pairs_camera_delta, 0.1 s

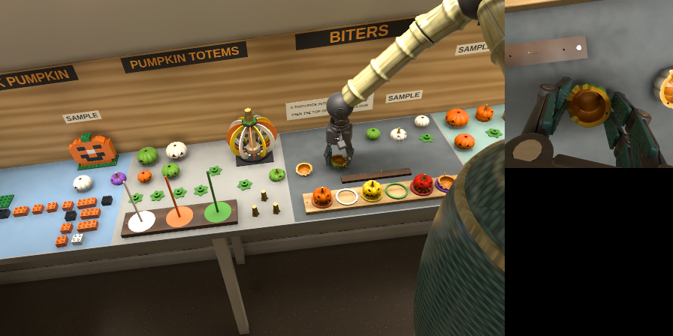R 309 -31 1498, 12 74 67, -93 -14 33, 57. Base. Camera 1054, -12 -73 -67

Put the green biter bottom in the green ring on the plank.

position x=+5 y=-23 z=-34 rotation rx=+0.4 ry=+2.8 rz=+2.5 grip=-4 | base forward=+0 left=+0 turn_left=+0.0
